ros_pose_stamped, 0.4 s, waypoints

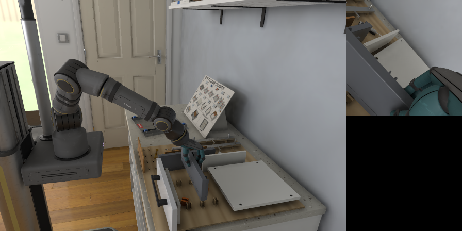R 510 -243 139, 0 -1 -100, 100 2 0, 11, tips 12 27 104, 17 51 105, 3 51 105. Base. Camera 269 -963 627, 21 90 -37, 98 -22 2
pose: {position: {x: 0.5096, y: -0.2435, z: 0.1389}, orientation: {x: 0.700, y: 0.715, z: -0.001, w: 0.003}}
gripper: {position: 0.0109}
thumb: {thumb_x: 0.0124, thumb_y: 0.0274, thumb_z: 0.1043}
index: {index_x: 0.0166, index_y: 0.0508, index_z: 0.1054}
middle: {middle_x: 0.0031, middle_y: 0.0510, middle_z: 0.1049}
base: {forward: 0.0000, left: 0.0000, turn_left: 0.000}

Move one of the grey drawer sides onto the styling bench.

pose: {position: {x: 0.5039, y: -0.1472, z: 0.1808}, orientation: {x: 0.588, y: 0.809, z: -0.002, w: 0.000}}
gripper: {position: 0.0000}
thumb: {thumb_x: 0.0147, thumb_y: 0.0438, thumb_z: 0.0984}
index: {index_x: 0.0167, index_y: 0.0388, index_z: 0.1012}
middle: {middle_x: 0.0035, middle_y: 0.0454, middle_z: 0.1028}
